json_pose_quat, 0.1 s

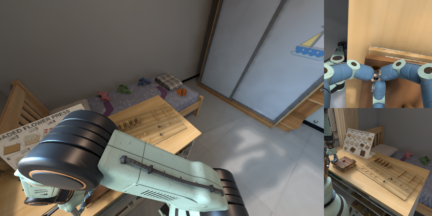R 319 409 61, 0 0 -100, 93 -37 0, 8, tips 0 -15 131, 10 4 131, -9 6 131. Base. Camera 37 161 751, 57 -43 -70, -60 -80 0
{"arm": {"position": [0.319, 0.409, 0.061], "rotation": [0.001, 0.826, 0.563, -0.003], "gripper": 0.008, "thumb": [0.000, -0.015, 0.131], "index": [0.010, 0.004, 0.131], "middle": [-0.009, 0.006, 0.131]}, "base": [0.000, 0.000, 0.000]}

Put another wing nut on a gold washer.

{"arm": {"position": [0.318, 0.407, 0.060], "rotation": [0.001, 0.941, 0.339, -0.003], "gripper": 0.000, "thumb": [0.000, -0.004, 0.124], "index": [-0.003, -0.003, 0.121], "middle": [0.001, -0.005, 0.122]}}
